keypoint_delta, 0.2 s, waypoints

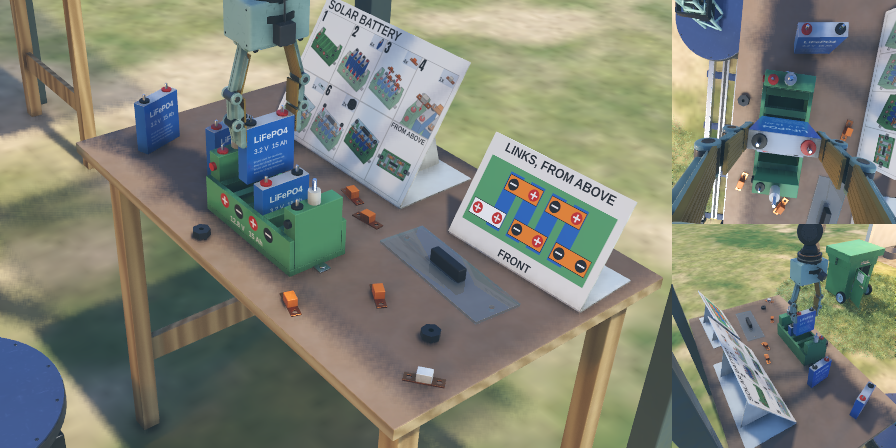R -95 781 1491, -1 100 1, 79 0 61, 99. Base. Camera 1787, 2 55 84, 100 -3 0

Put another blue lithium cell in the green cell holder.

R499523501510500504495499493 B500500500
